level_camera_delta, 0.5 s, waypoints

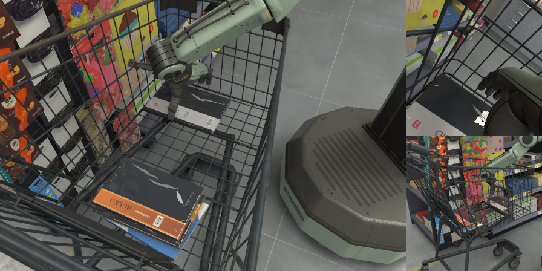R -54 690 702, -4 100 1, 42 1 91, 115, tips 19 -27 139, 28 139 141, 5 140 141, -16 140 137. Camera 1227, 0 78 63, 100 0 0

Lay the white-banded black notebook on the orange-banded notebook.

R500523500t500500500m500500500r500500500
